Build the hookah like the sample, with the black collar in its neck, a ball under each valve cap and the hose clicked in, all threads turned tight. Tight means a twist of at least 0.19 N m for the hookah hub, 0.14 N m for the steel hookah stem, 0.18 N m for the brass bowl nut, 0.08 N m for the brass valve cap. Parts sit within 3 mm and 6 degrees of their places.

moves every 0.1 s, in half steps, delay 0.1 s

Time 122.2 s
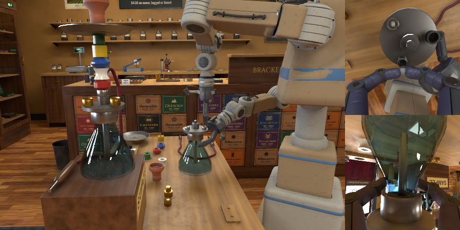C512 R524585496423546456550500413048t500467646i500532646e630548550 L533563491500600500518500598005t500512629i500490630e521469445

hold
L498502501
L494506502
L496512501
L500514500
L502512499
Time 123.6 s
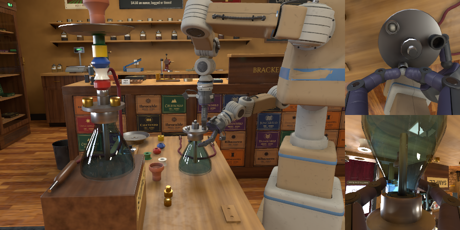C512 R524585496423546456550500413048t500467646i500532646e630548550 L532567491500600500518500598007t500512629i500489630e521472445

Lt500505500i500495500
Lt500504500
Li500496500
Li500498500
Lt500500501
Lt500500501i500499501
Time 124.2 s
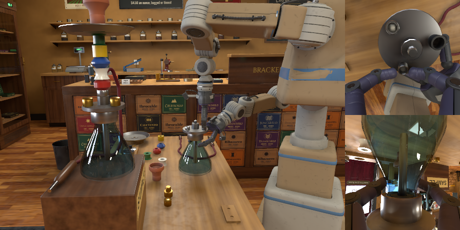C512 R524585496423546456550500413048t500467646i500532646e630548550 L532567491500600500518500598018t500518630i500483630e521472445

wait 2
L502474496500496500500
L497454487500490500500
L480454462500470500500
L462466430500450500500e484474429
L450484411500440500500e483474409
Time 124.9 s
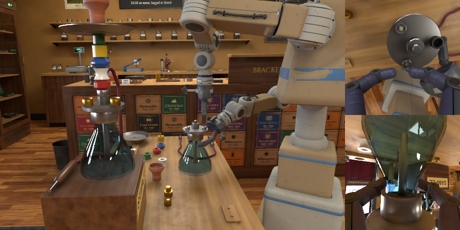C512 R524585496423546456550500413048t500467646i500532646e630547550 L529560486500600500503500600018t500518630i500483631e519467436

L447498403499442498500e488490408
L449508407499448498500e490508408
L453508414500454500500e497512419
L466506435498466501500
L478504456498476501500
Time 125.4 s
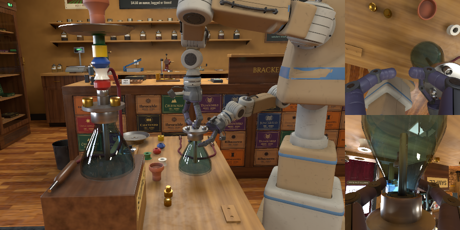C512 R524585496423546456550500413048t500467646i500532646e631547550 L516561462501600501457500590018t500518630i500483631e517467413

L489502478498488501500
hold
hold
hold
hold
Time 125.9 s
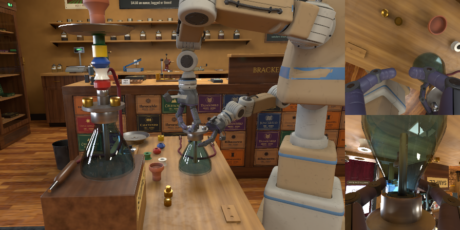C512 R524585496423546456550500413048t500467646i500532646e630547550 L513562458500600500451500587018t500518630i500483631e517467411

hold
L503496503
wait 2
L503496500
hold
Lt500501500
Lt500507506i500493506
Lt500524516i500476516
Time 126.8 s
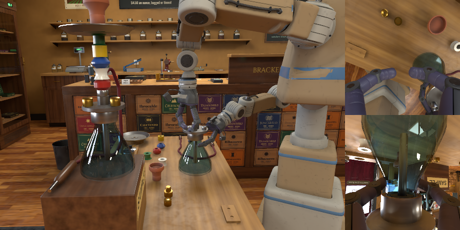C512 R524585496423546456550500413048t500467646i500532646e630547550 L513561458500600500451500587021t500519631i500482632e517467411

Lt500543517i500456517
Lt500546509i500452509
Lt500533501i500466501
Lt500516498i500483498
Lt500506499
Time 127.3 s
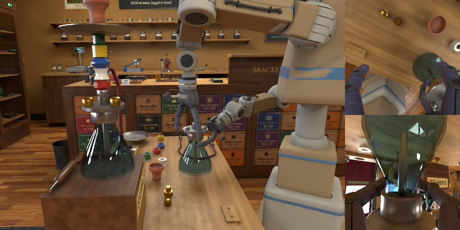C512 R524585496423546456550500413048t500467646i500532646e630547550 L513561458500600500451500587126t500573647i500428647e517467411

Li500498499
L503498500500496500500t500495500i500505500
L501508492501484502500t500488500i500512500
L500520482503468500500t500489500
L498532470504448502500t500490499i500510499
L494540463505434503500t500493499i500510499
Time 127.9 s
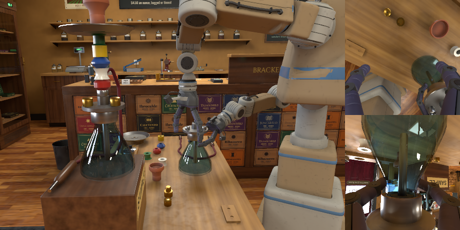C512 R524585496423546456550500413048t500467646i500532646e630547550 L513565456500600501438499578108t500563647i500438647e517471407

L493546458505426503500t500495500i500511500
L489548457505424503500t500495500i500512500
L486550456503424503500t500494500i500512500
L481552456501422502500t500492500i500512500e506530476
L474550457500424500500t500492500i500512500
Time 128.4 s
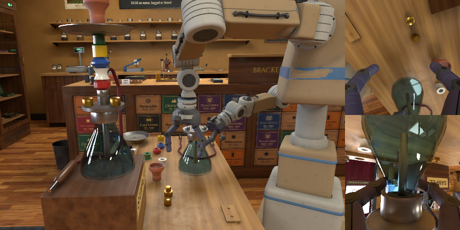C512 R524585496423546456550500413048t500467646i500532646e631547550 L509578445496600503403495522082t500553646i500454647e519480397

L464552455502422499500t500492500i500512500
L458550457500428497500t500492500i500512500
L455546459498434494500t500492500i500512500
L458536470498450494500t500492500i500505500
L470524481499466496500t500488500i500505500
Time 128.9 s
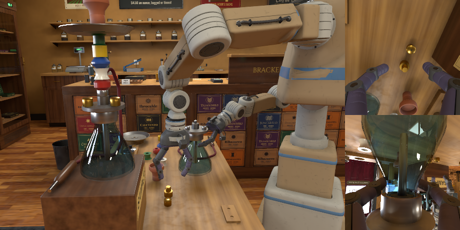C512 R524585496423546456550500413048t500467646i500532646e631547550 L499591434499600500409499459052t500541646i500471647e520488396

L484510490500482500500t500488500
L497502497500494500500t500499500i500503500
L503496500t500497499i500508498
Li500502499
Lt500493499i500506498
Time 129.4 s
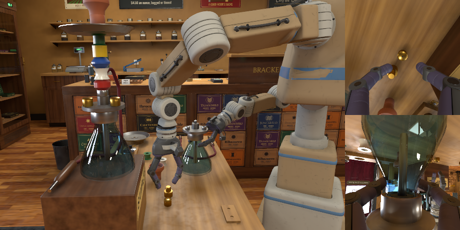C512 R524585496423546456550500413048t500467646i500532646e631547550 L496594432500600500414500449039t500532646i500476646e520490397

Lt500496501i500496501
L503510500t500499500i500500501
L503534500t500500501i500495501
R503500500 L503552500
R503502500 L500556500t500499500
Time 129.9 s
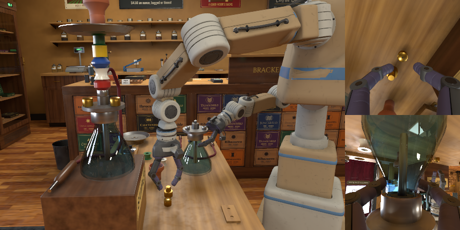C512 R524585496423546456550500413048t500467646i500532646e631547550 L496597432500600500414500449033t500527646i500477646e520492398

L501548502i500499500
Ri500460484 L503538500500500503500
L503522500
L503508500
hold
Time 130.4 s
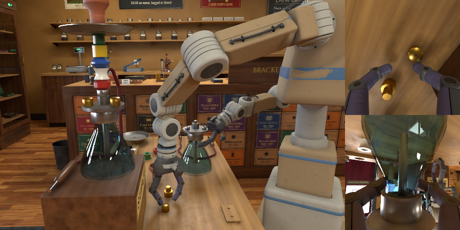C512 R524585496423546456550500413048t500467646i500532646e631547550 L496610432500600500414500449035t500526646i500474646e520499403

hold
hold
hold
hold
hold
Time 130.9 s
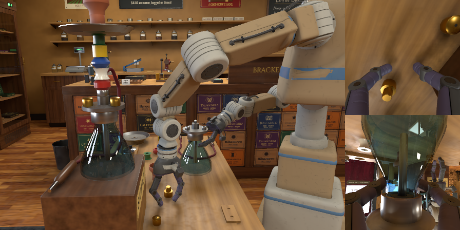C512 R524585496423546456550500413048t500467646i500532646e631547550 L496610432500600500414500449035t500526646i500474646e520499403

L500476500
L500456500e495470491
L501440502e494460487
L503436500
L503442500
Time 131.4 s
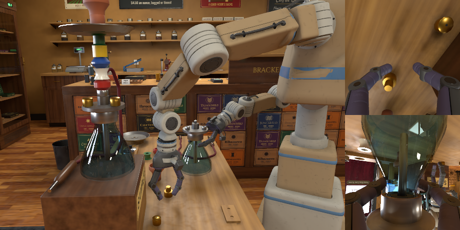C512 R524585496423546456550500413048t500467646i500532646e631547550 L496601432499600500414499449035t500526646i500474646e520492399

L503456500
L503476500
hold
hold
hold
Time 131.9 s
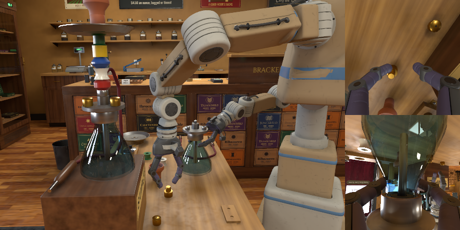C512 R524585496423546456550500413048t500467646i500532646e631547550 L496594432500600500414500449035t500526646i500474646e520489397

R503498500500500500500
hold
hold
hold
R503496500
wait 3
Rt500528490i500461485
Rt500514497i500480495
Rt500499500i500500501
Rt500498500i500502500
Rt500496500i500504500
Rt500492500i500509500
Rt500492500i500509500
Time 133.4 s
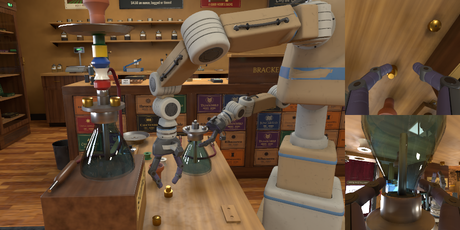C512 R524585496423546456550500413058t500461646i500536647e631547550 L496594432500600500414500449035t500526646i500474646e520489397

Rt500496500i500506500
Ri500502500
R501498502
R501500502
hold
hold
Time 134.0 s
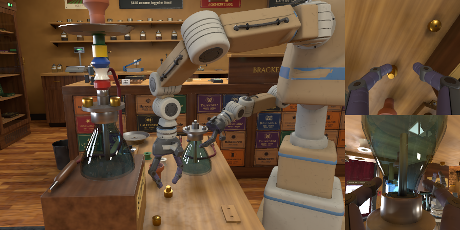C512 R524585496423546456550500413068t500457646i500542647e631547550 L496594432500600500414500449035t500526646i500474646e520489397

hold
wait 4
R523492512 L500496487501484504500
R545488525500498500500 L498496473502466509500
R558482540502490499500 L498496460506448513500
R559478547500482500500 L494498450506434516500
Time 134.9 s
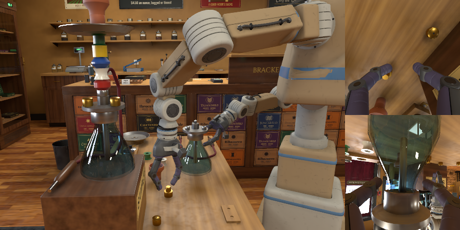C512 R532583501425547454552500415068t500457646i500542647e637548556 L495594427494600501427497432035t500526646i500474646e522490391

R543476545500476500500 L490500442507426518500
R527480535500476500500 L488498442510426518500
R513486521500482500500 L489498444511428517500
L490498445512432514500
R503496500500498500500 L493496458509446511500
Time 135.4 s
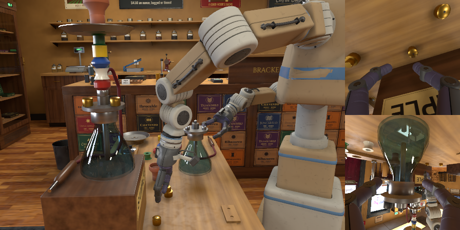C512 R538579508432547443564500424068t500457646i500542647e638545568 L491595412480598501484497401035t500526646i500474646e530491377

R503498500 L495496473506464508500
L500496487504482505500
hold
hold
L503498500500500500500
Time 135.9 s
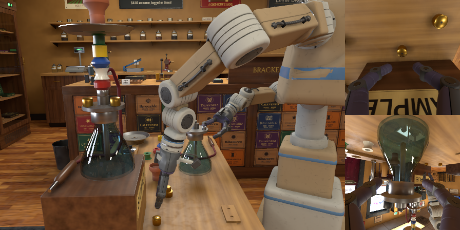C512 R538579508433547443564500424068t500457646i500542647e638545568 L490594408476597500501500400035t500526646i500474646e532490374

R500498497 L503502500
R484504485 L500520500
R464512470 L498542501e484518527
R453516461 L496556501
R455516462 L496552501
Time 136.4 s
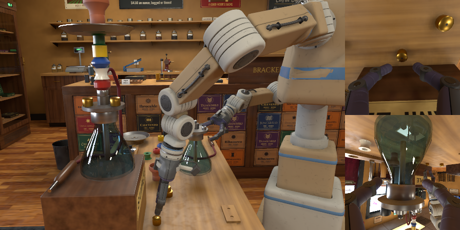C512 R532582503433547443565500424068t500457646i500542647e631544562 L489602408476597500501500400035t500526646i500474646e530494378

R463514466 L500544500
R470508473 L501530502
R484504485 L501514502
hold
hold
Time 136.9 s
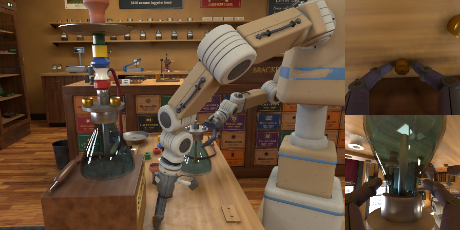C512 R525585497433547443565500424068t500457646i500542647e624543556 L489610408476597500501500400035t500526646i500474646e529498382

R503496500
Rt500506500i500494500 Lt500494500i500505500
Rt500512500i500488500 Lt500498500i500503500
Rt500512500i500488500 Lt500491497i500513496
Rt500506500i500491499 Lt500495500i500505500
Rt500512497i500482495 Lt500497501
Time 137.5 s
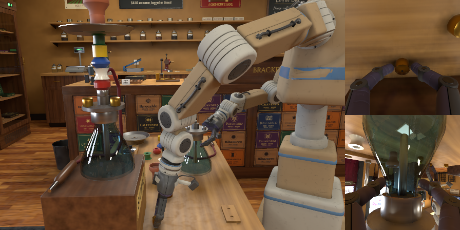C512 R525585497432547443564500423052t500465646i500534647e624543556 L489610408476597500501500400022t500520645i500481645e529498382

Rt500521494i500470490 Lt500497500i500505499
Rt500523493i500468489 Lt500489495i500519492
Rt500525492i500466488 Lt500481491i500530485
Rt500525493 Lt500481491
Lt500479491i500530486
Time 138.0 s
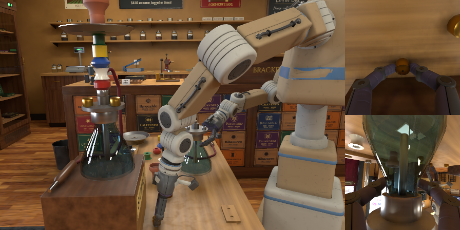C512 R524585497432547443564500423048t500467645i500532646e624543556 L489610408476597500501500400018t500518645i500483645e529498382

Rt500524493 L504490502
R504500502 L504470507498496501500
R504502502 L506444516498488501500i500530485
R504504502 L514424544500476500500
L521416571500466500500
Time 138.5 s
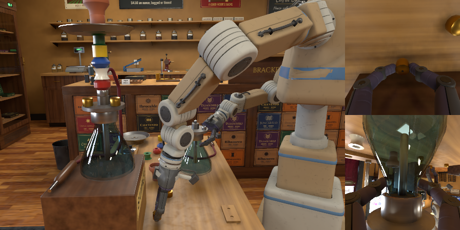C512 R524585497432547443564500423049t500467645i500532646e624543556 L489603411476597498507500400018t500518645i500483645e529494380

L527416590499462498500e464476554
L529422602499462498500
L530428606499462498500
L535432612500462500500e457470613
L536436614500464500500e462450632
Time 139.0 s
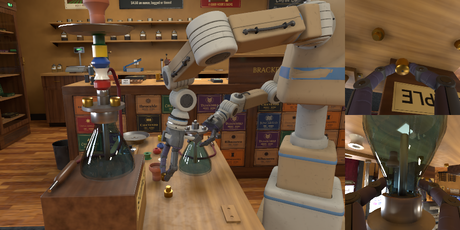C512 R524585497432546443564500423049t500467645i500532646e624543556 L496583435478597491539500408018t500518645i500483645e519488399

L536438614499466498500e474434643
Re495492497 L536440614499466498500e491424647
L538442609499466498500e509426640
L539442611500466500500e523438632
L539442611500466500500e535452625
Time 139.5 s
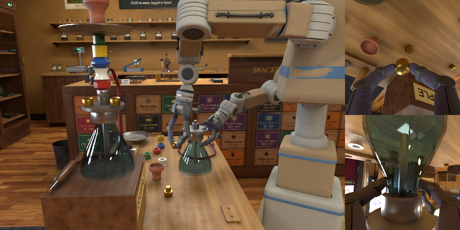C512 R524585497432546443564500423049t500467645i500532646e624542556 L504570461481597485562500422018t500518645i500483645e516473427

L538446607500468500500e545456614
L536452598500470500500e547468599
L527470575500478500500
L519488550500486500500
L511500522501494502500
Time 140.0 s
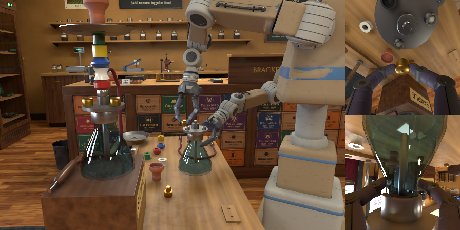C512 R524585497432546443564500423049t500467645i500532646e624543556 L513558487486597480581499442018t500518645i500483645e528464456

L505500506
hold
L502498499502500499500
hold
L507500505
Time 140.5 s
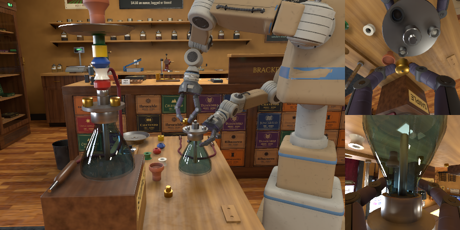C512 R524585497432546443564500423049t500467645i500532646e624543556 L514559489486597480582500443018t500518645i500483645e528465457

L512502511
L512504511
L507504505
L503508500
L503512500
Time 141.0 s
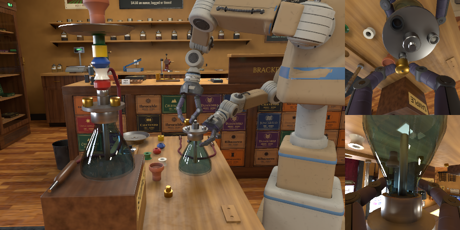C512 R524585497432546443564500423049t500467645i500532646e624543556 L515560491487597480582500443018t500518645i500483645e529466459

L503512500
L502510499
L502510499
L502510499
L502506499
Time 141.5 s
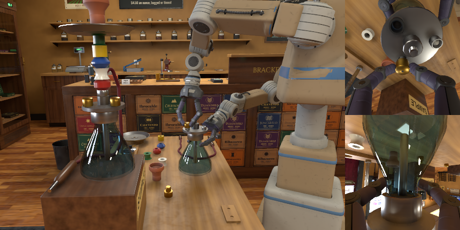C512 R524585497432546443564500423049t500467645i500532646e624543556 L515564491487597480582500443018t500518645i500483645e529469459

hold
hold
hold
L499500496500522500500
L499500496500548500500
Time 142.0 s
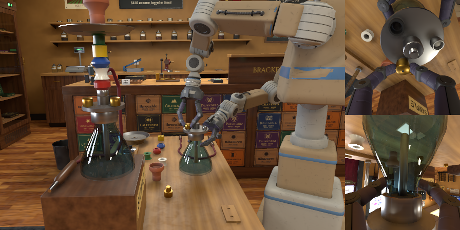C512 R525585497432546443564500423049t500467645i500532646e624543556 L516564492487597481582500442018t500518645i500484645e529469459

L499500496500570500500e494478484
L500500494501586502500
L499500493501594502500
L499500493500594500500
L499500493500590500500e481494459
